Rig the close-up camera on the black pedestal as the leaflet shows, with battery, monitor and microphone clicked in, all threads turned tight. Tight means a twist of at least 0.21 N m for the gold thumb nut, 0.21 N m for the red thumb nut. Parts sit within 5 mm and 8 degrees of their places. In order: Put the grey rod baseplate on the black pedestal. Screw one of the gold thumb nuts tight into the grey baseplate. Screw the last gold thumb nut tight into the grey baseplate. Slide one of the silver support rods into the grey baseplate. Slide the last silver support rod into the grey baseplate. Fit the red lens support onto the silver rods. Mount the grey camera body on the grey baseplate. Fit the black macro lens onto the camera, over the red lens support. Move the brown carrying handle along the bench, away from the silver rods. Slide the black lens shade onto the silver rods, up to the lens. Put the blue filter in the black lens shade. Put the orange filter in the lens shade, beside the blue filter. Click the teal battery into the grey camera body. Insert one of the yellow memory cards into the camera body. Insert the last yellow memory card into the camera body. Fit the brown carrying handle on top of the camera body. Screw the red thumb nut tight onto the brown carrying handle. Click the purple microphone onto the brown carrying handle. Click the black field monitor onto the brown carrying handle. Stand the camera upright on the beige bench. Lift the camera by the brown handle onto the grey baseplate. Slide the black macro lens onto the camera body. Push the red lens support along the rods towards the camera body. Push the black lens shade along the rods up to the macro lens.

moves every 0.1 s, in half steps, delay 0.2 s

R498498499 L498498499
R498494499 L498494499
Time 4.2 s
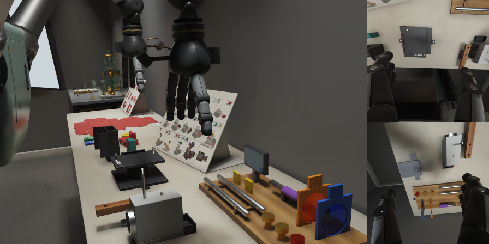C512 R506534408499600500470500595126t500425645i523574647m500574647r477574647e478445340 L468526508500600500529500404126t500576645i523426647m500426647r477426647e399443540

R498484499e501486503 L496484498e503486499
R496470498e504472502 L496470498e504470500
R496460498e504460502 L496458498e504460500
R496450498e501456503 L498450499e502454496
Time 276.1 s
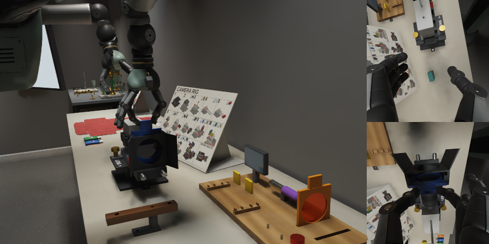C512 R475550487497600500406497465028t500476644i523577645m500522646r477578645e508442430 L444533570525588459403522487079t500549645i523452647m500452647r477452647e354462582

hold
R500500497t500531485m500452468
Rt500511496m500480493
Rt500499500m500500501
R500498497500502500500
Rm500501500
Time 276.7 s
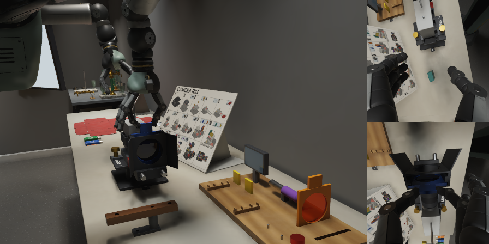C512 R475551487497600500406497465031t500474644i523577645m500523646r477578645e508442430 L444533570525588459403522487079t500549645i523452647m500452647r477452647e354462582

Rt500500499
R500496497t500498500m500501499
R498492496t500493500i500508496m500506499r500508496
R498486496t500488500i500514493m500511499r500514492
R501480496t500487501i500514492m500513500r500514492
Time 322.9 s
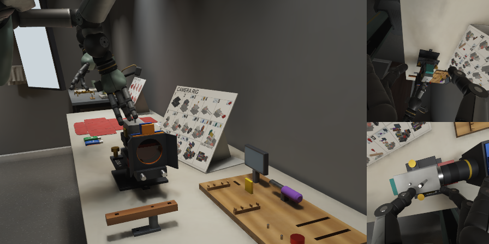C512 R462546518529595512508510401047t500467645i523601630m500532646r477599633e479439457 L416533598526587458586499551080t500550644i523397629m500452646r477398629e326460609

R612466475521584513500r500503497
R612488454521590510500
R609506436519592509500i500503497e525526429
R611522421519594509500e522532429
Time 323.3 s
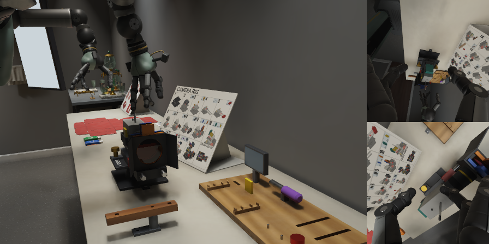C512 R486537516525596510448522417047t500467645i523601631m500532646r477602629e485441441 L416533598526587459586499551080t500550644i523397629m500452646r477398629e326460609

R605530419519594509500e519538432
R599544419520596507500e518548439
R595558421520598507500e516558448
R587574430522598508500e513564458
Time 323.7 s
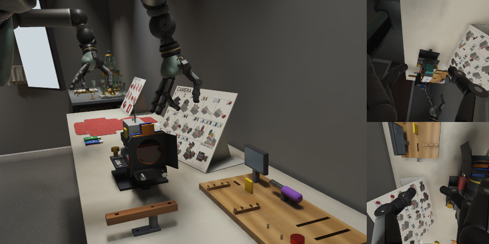C512 R510542499523597506406524478047t500467645i523600631m500532646r477603629e489449424 L416533598526587459586499551080t500550644i523397629m500452646r477398629e326460609

R582586436523600510500e511570469
R577594439522600511500e508576478
R571596443521596510500e506574484
R560588452518582507500e501564498
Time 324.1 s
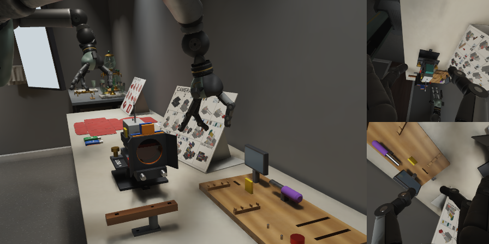C512 R529560485520598504416514552047t500467645i523600631m500532646r477603629e492464417 L416533598526587459586499551080t500550644i523397629m500452646r477398629e326460609

R547574461515566507500
R532556475510546504500
R520540486506528502500
R508524497503512500500
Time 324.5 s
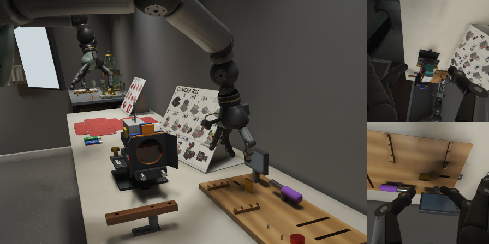C512 R542578475515599506458501591047t500467645i523600631m500532646r477603629e492476416 L416533598526587459586499551080t500550644i523397629m500452646r477398629e326461609

R501516498
R500508500
R498504499
hold
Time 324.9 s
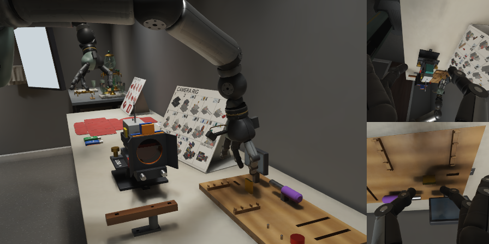C512 R544584474516599506466500594047t500467645i523600631m500532646r477603629e492479418 L416533598526587459586499551080t500550644i523397629m500452646r477398629e326461609

hold
hold
R498502499
R500508500
R500516500
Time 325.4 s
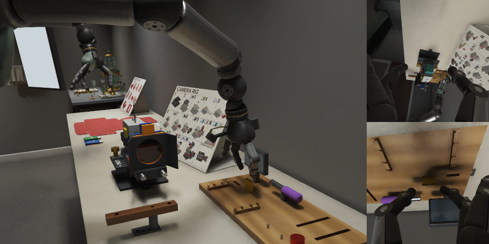C512 R544584474516599506466500594047t500467645i523600631m500532646r477603629e492479418 L416533598526587459586499551080t500550644i523397629m500452646r477398629e326461609

R500522503
R502528504502498501500
R503528500
R501522498
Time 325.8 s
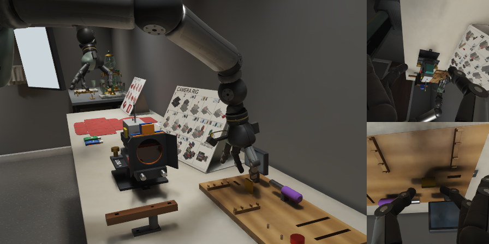C512 R545588475516599506466500594047t500467645i523600631m500532646r477603629e492482421 L416533598526587459586499551080t500550644i523397629m500452646r477398629e326461609

R500514500
hold
hold
hold
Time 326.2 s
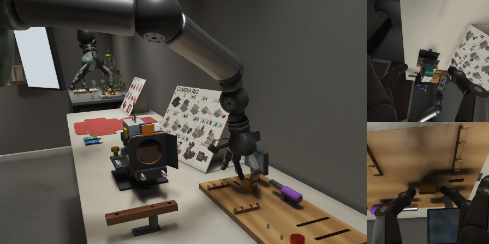C512 R545593476515599506465499594047t500467645i523600631m500532646r477603629e491485422 L416533598526587459586499551080t500550644i523397629m500452646r477398629e326461609

R500498497t500503500i500502498m500497500
Rt500506500m500493500
Rt500510500m500490500
Rt500511500m500489500
Rt500501500m500498500
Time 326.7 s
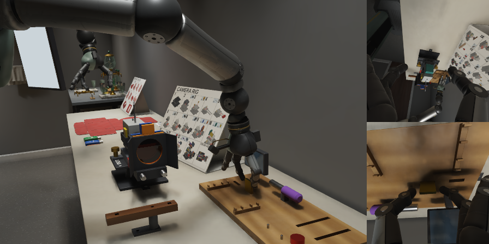C512 R545593475515599506465499594040t500470645i523600632m500528646r477603629e491485422 L416533598526587459586499551080t500550644i523397629m500452646r477398629e326461609

Rt500506498i500501499m500490497r500497503
Rt500512496i500498501m500480493r500494505
Rt500517494i500495504m500475490
Ri500494504r500494505
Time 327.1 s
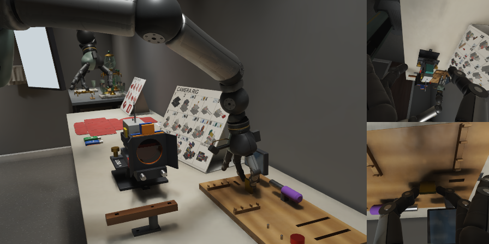C512 R545593475515599506465499594030t500475645i523599633m500522646r477602630e491485422 L416533598526587459586499551080t500550644i523397629m500452646r477398629e326461609

Rt500517494i500496503m500476490r500494505
Ri500498502r500493505
R497494497r500493505
R497486497i500500499
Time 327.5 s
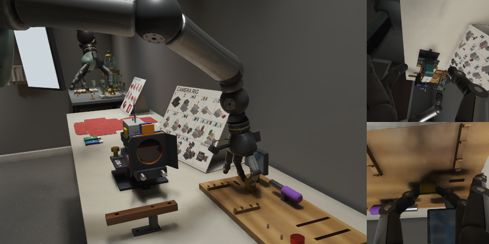C512 R545593475515599506465499594028t500476644i523589640m500521646r477593637e491485422 L416533598526587459586499551080t500550644i523397629m500452646r477398629e326461609

R500474497i500499500r500495503
R498462499i500497502
R490450499i500493504
R479440500r500496502
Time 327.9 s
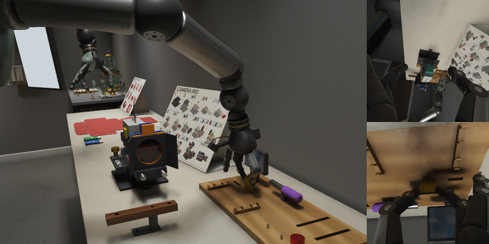C512 R545589475515599506465499594028t500476644i523588640m500521646r477588641e492482420 L416533598526587459586499551080t500550644i523397629m500452646r477398629e326461609

R463432503i500497502e503460479
R447424507i500498501r500496502e501454474
R428424509
R416422514i500499500r500497501
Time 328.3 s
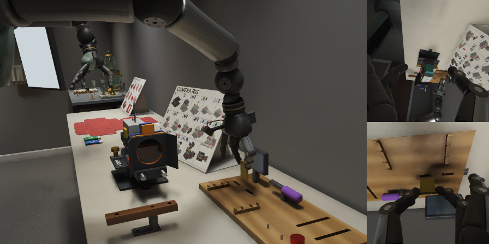C512 R540576476516599506465499594028t500476644i523583643m500521646r477584643e492473413 L416533598526587459586499551080t500550644i523397629m500452646r477398629e326460609

R409420516500502500500
R406418516i500499500r500497501e495448493
R405422518498500499500i500497501r500497501e493424508
R402424521e490412521
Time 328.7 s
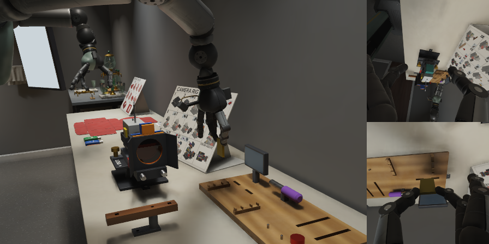C512 R521558480516598507466499594028t500476644i523582644m500521646r477580644e491464407 L416533598526587459586499551080t500550644i523397629m500452646r477398629e326460609

R401432525e488414529
R397438527e486422538
R396446531500500500500e485432548
R391448537e480430560
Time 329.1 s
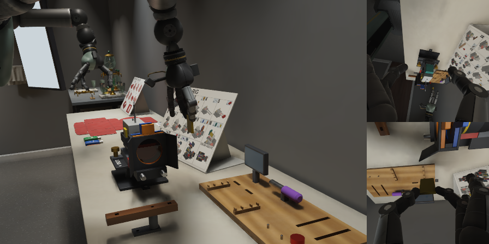C512 R500543485517598506466500594028t500476644i523579645m500521646r477578645e488446412 L416533598526587459586499551080t500550644i523397629m500452646r477398629e326460609

R392454539500500500500e478440565
R395458539501500498500e467434572
R402470545501500498500e465442583
R409488553501500498500e471468594
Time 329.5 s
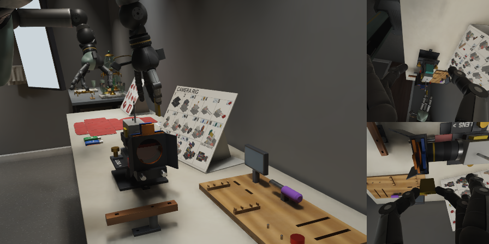C512 R477532493519598506465501594028t500476644i523579645m500521646r477578645e482430426 L416533598526587459586499551080t500550644i523397629m500452646r477398629e326460609

R421516564503502497500e476498607
R435536571503502497500e476518617
R446552577503500497500e471532618
R450562579504500495500
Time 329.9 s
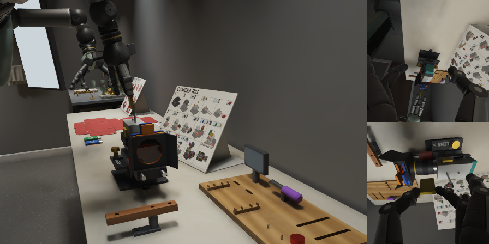C512 R458532506522597507466501594028t500476644i523579645m500521646r477578645e476427450 L416533598526587459586499551080t500550644i523397629m500452646r477398629e326460609

R458560567504500495500
R467552553504500495500
R481538534
R491528519501498498500
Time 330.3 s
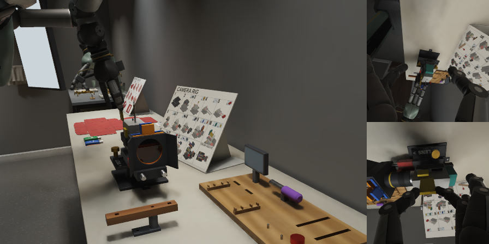C512 R448545523525597508467501594028t500476644i523579645m500521646r477578645e469437471 L416533598526587458586499551080t500550644i523397629m500452646r477398629e326460609

R499518507
R500512500501500498500
R501506498
R500502497
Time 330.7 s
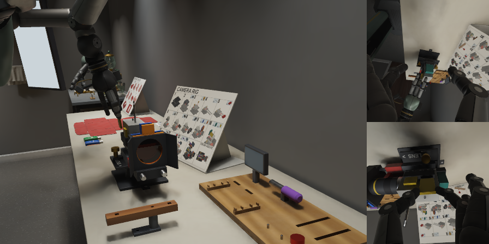C512 R447551527526596509466501594028t500476644i523579645m500521646r477578645e467441476 L416533598526587459586499551080t500550644i523397629m500452646r477398629e326460609

hold
hold
hold
R501498496502500501500
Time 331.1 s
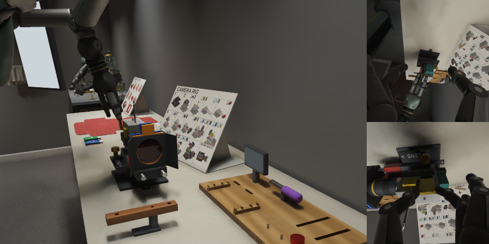C512 R447552527526596509467501594028t500476644i523579645m500521646r477578645e467441476 L416533598526587459586499551080t500550644i523397629m500452646r477398629e326460609

R504500495
R507500495500498503500
R508500497502498504500
R505502497503498505500
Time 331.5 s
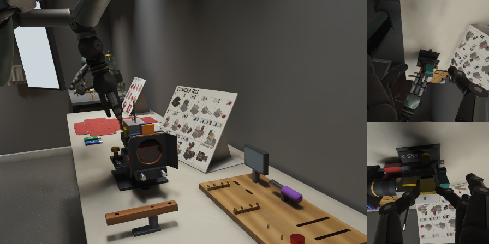C512 R448552527525596509466500594028t500476644i523579645m500521646r477578645e469441474 L416533598526587459586499551080t500550644i523397629m500452646r477398629e326460609

R503508497
R501510496
R500508497
R498506499
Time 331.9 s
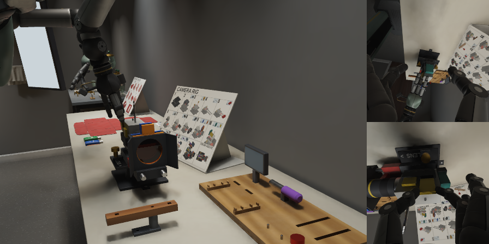C512 R449554527523597511465498594028t500476644i523579645m500521646r477578645e471443473 L416533598526587459586499551080t500550644i523397629m500452646r477398629e326460609

R498504496
R498504496
hold
R500504497
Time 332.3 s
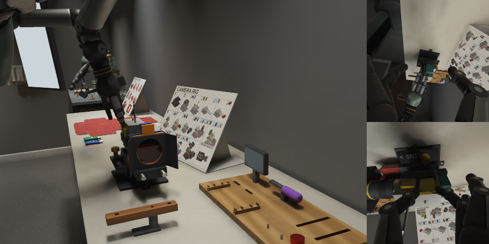C512 R449555527523597511465498594028t500476644i523579645m500521646r477578645e471444473 L416533598526587459586499551080t500550644i523397629m500452646r477398629e326460609

R500506497e493500508
R500508497e498504506
R500506497500500500500e499506504
R498504496
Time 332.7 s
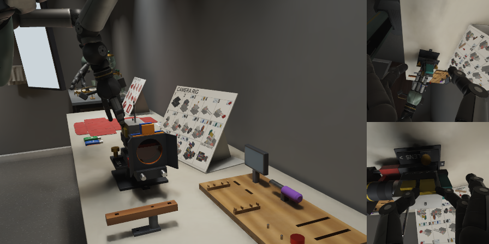C512 R449557527523597510465498594028t500476644i523579645m500521646r477578645e470444474 L416533598526587459586499551080t500550644i523397629m500452646r477398629e326460609

hold
hold
hold
hold
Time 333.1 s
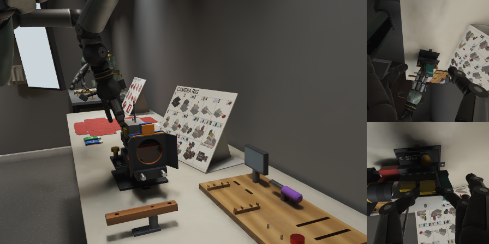C512 R448557527523597510465498594028t500476644i523579645m500521646r477578645e470444474 L416533598526587459586499551080t500550644i523397629m500452646r477398629e326460609

hold
hold
hold
hold
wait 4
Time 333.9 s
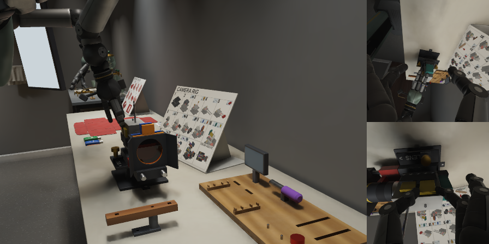C512 R448557527523597510465498594028t500476644i523579645m500521646r477578645e470444474 L416533598526587459586499551080t500550644i523397629m500452646r477398629e326460609

hold
hold
hold
hold
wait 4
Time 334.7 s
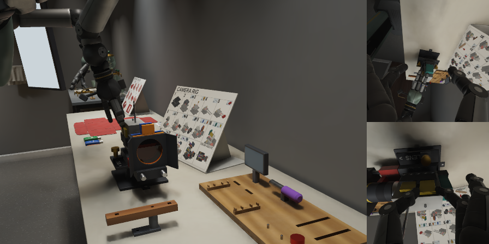C512 R448557527523597510465498594028t500476644i523579645m500521646r477578645e470444474 L416533598526587459586499551080t500550644i523397629m500452646r477398629e326460609

hold
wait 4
Rt500509497m500486495
Rt500501500m500499500
Rt500499500m500501500
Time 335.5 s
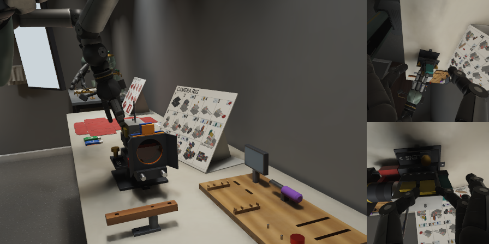C512 R448557527523597510465498594028t500475644i523579645m500521646r477578645e470444474 L416533598526587459586499551080t500550644i523397629m500452646r477398629e326460609

hold
Rt500499500
Rt500499500m500500499
R498492496t500495500m500504500
R495484496t500493500i500512494m500507500r500512494
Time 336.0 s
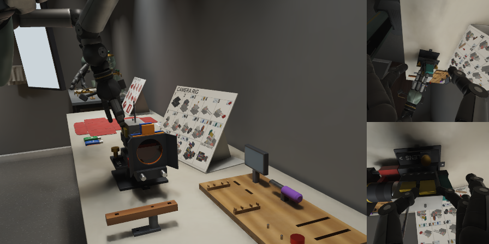C512 R448557527523597510465498594033t500474644i523579645m500524646r477578645e470444474 L416533598526587459586499551080t500550644i523397629m500452646r477398629e326460609

R494474495i500516491r500514492
R492468493t500498500i500518488m500504500r500517490
R492472493i500511492m500501500r500515490
R494480495i500509493r500511492
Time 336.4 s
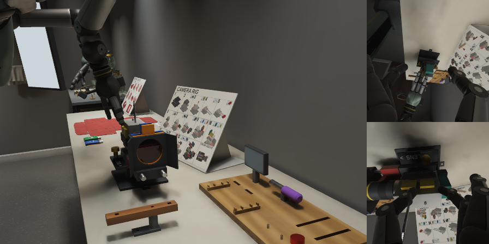C512 R448554527523597510465498594044t500468644i523591639m500529646r477588640e470441473 L416533598526587458586499551080t500550644i523397629m500452646r477398629e326460609

Rr500507495
R498496496i500503497
Ri500501499r500502498
Ri500501499
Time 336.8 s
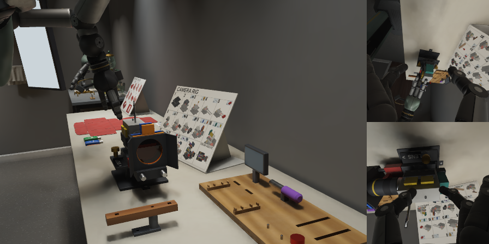C512 R447550526523597511465498594044t500468644i523602630m500530646r477601631e470440472 L416533598526587459586499551080t500550644i523397629m500452646r477398629e326460609

hold
hold
Rt500498501i500499501m500502501r500499500
Rt500489504i500493506m500511503r500493505
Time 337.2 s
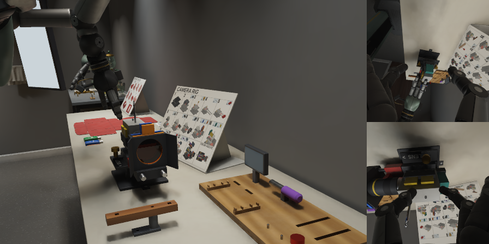C512 R447550526523597510465498594044t500468644i523603629m500530646r477602630e470440472 L416533598526587459586499551080t500550644i523397629m500452646r477398629e326460609

Rt500473504i500483512m500522503r500484511
Rt500463501i500476515m500535501r500477515
Rt500466497i500478512m500534497r500478512
Rt500477496
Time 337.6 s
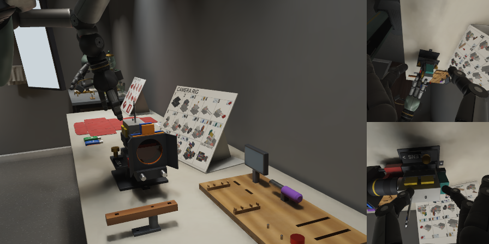C512 R447550526523597510465498594074t500453649i523592637m500545650r477592637e470440472 L416533598526587459586499551080t500550644i523397629m500452646r477398629e326460609

Rm500511497r500493503
hold
hold
R505494488497490500500t500502499i500496500m500496500r500495500
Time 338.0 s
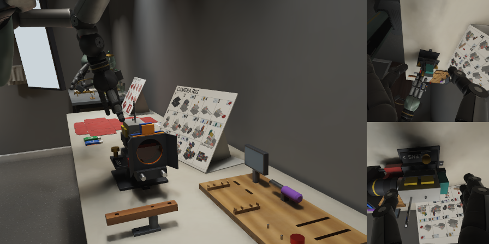C512 R447550526523597510465498594126t500426646i523575646m500573647r477575646e470440472 L416533598526587459586499551080t500550644i523397629m500452646r477398629e326460609

R514488475494478500500t500506499i500493500m500492500r500492500
R526478451490462499500t500509500i500490500m500490500r500490500
R539470431484442500500t500510500i500490500m500490500r500490500e526462427
R552462410480422501500t500509500i500489500m500490500r500489500e531454397
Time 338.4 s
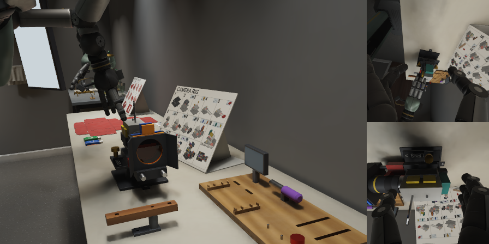C512 R449549523521597510454501589121t500430645i523569647m500568647r477568647e473437466 L416533598526587458586499551080t500550644i523397629m500452646r477398629e326460609

R561460394479406500500t500508500i500489500m500489500r500489500e531458373
R558472391480402501500t500506500i500489500m500489500r500489500e524470372
R553484393479402503500t500506500i500489500m500488500r500489500
R548498396480404501500t500507499i500489500m500488500r500488500
